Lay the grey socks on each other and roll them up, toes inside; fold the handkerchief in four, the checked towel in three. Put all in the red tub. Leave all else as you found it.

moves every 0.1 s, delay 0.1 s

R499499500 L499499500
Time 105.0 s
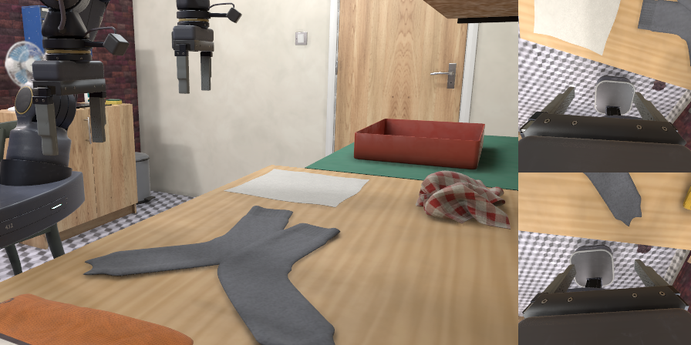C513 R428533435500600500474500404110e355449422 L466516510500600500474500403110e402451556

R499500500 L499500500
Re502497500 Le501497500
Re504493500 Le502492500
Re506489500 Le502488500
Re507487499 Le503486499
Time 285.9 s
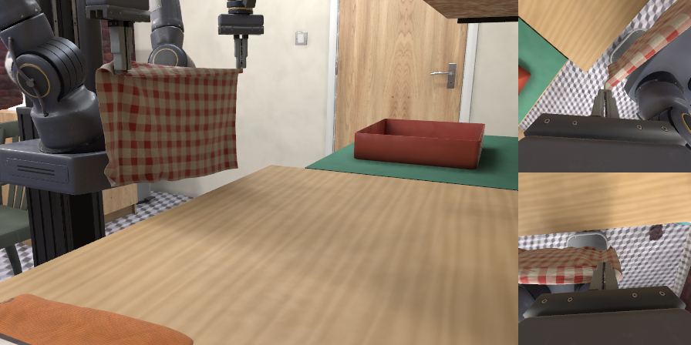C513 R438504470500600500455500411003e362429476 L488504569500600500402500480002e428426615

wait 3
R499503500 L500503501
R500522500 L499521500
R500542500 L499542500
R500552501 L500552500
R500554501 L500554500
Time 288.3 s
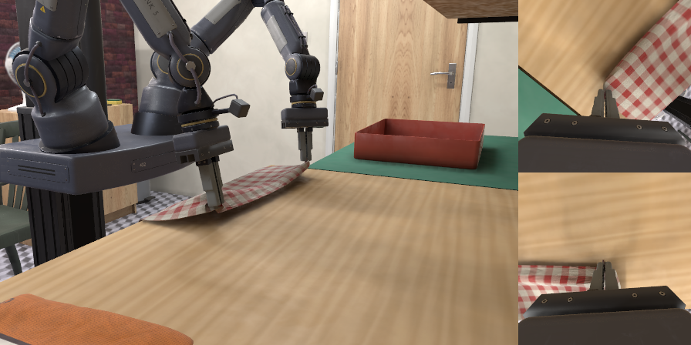C513 R483561449521597489455500410003e429438457 L532562546504597477402500481002e500449607

R544504479496500492500 L544504478491500498500
R544505479496500492500 L544505479492500497500
R538506481496500493500 L538507482493500497500
R534507484497500494500 L533508484494500498500
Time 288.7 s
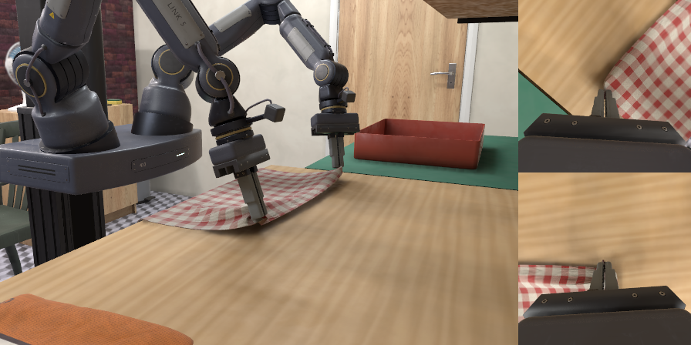C513 R502564439531594484455500411003e439445455 L550564537507594466402500481002e510461607

R529509486498500496500 L529509485496500499500
R526510487499500497510 L527509487497500499510
R515507490499500498507 L516506493498500499507
R504503495500500499515 L506502500499499499516
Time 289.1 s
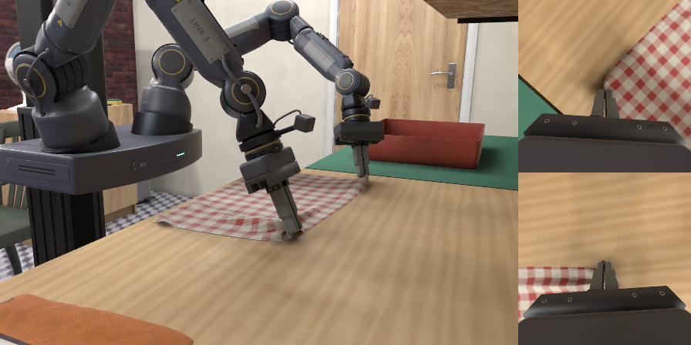C513 R516568433537591481455500411003e446452453 L564568530508591459402500481002e516472604

R498500497500500499500 L501500503
R497501497500500499511 L500501504500500500512
R497501496 L501501504
R496500496500500500507 L501500505500500500506
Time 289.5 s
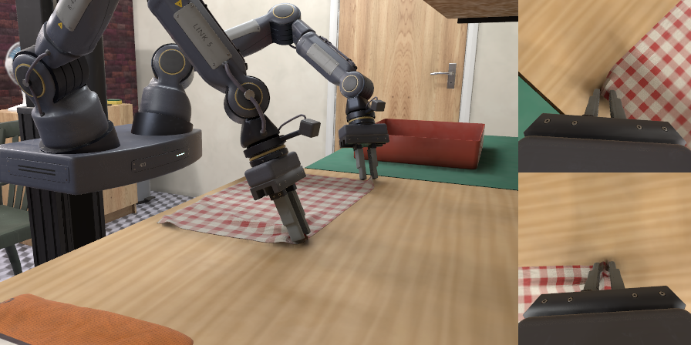C513 R517569431538590481455500411023e447454452 L566569530508591459402500480024e517474605

R496499495 L501499505
R496499495500500500505 L501499505500500500506
R497499495 L501499505
R497499496 L501499504
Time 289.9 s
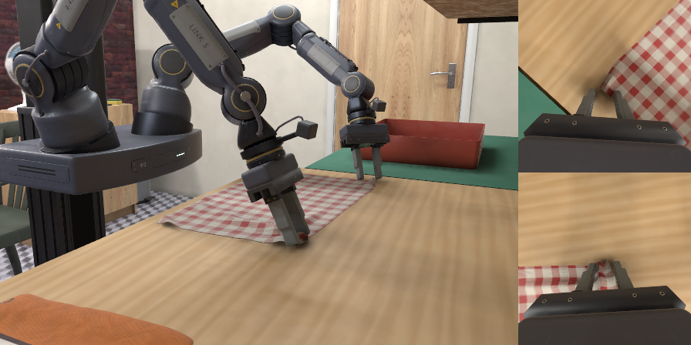C513 R515569429538590481455500410035e446454451 L567569532508591459402500480036e517475606

R497499497 L501499503
hold
hold
hold
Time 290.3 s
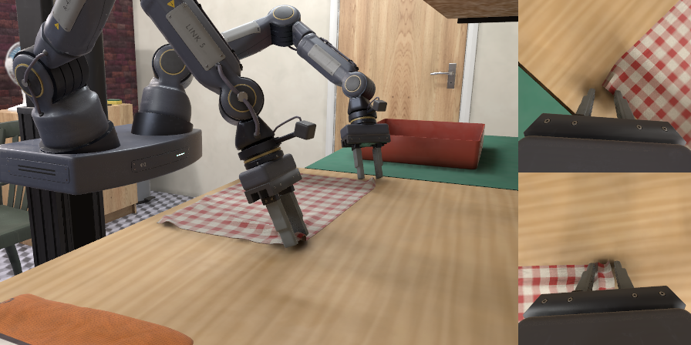C513 R515569427538590481455500411035e445454450 L567570534508591459402500480036e517475607

hold
hold
L498498500
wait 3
R494479502 L494479504
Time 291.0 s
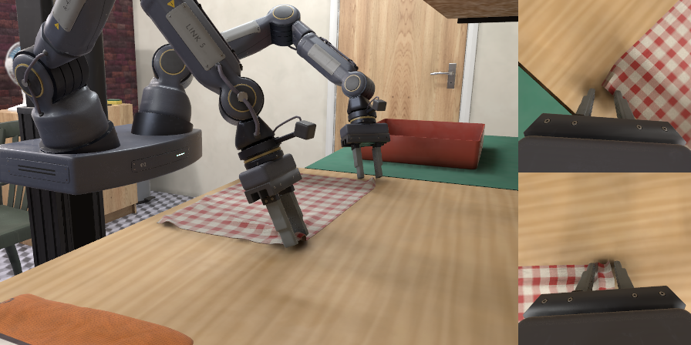C513 R515569427538590481455500411035e445454450 L567569534508591459402500480036e516475607

R491459503 L488458507e484474512
R491447503 L479447511
R495448501 L472448513
R498450500 L469449515
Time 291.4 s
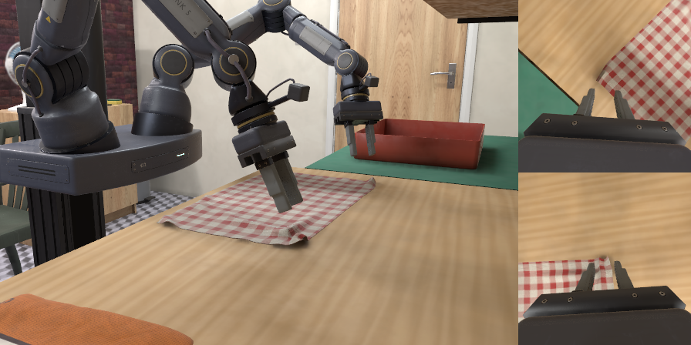C513 R512553428538590481455500411035e436446451 L561553537509591459402500480036e510465611

R499454500 L469452514
R499470500 L479470510
R500489500
hold
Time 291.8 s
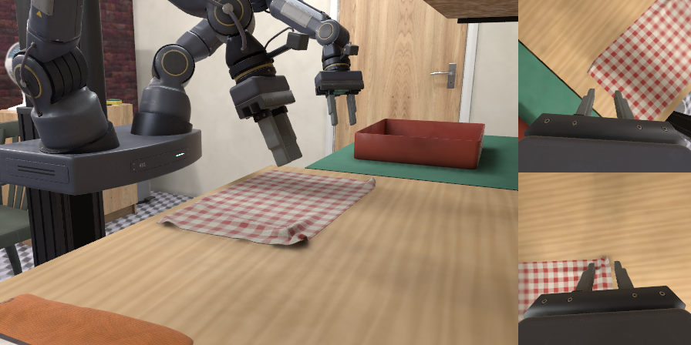C513 R511537428538590481455500411035e426440452 L551538542509591459402500480036e497451617

hold
hold
B499504494
L499499500 B496510484
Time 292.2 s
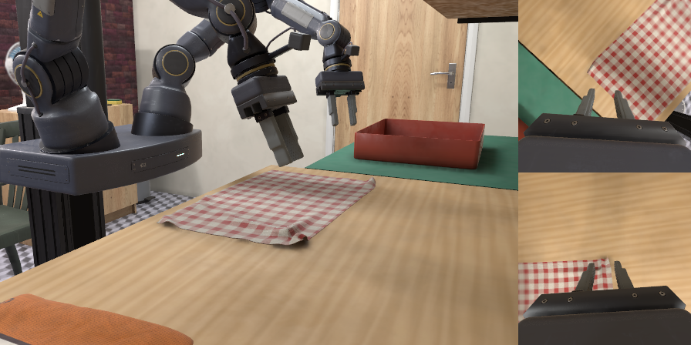C513 R512538428538590481455500411035e426440452 L552538542508591459402500480036e497451617

B494518472
B492526461
B490533451
B488540440
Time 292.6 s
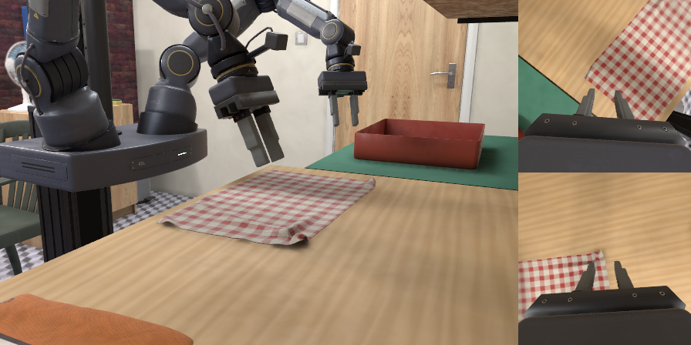C513 R502538427536590478447500415035e420440457 L552538537504591458401500490036e503451617

B487544434
B486548427
B485551423
B485553420
